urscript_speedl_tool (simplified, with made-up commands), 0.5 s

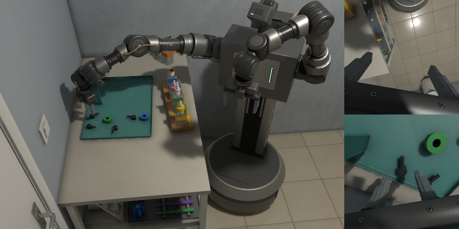R -452 1226 1280, 0 100 0, 65 0 -76, 49. L 237 998 1038, 0 100 0, 91 0 -42, 110. Base. Camera 1289, -3 71 71, 100 4 0

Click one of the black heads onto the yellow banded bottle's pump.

right: speedl(in_tool([-0.001, 0.003, 0.084, 0.00, 0.00, 0.02]), a=5)
right: rq_move(187)
left: speedl(in_tool([0.000, 0.000, 0.000, 0.00, 0.00, 0.00]), a=5)
left: rq_move(0)
set_base([0.000, 0.000, 0.000])
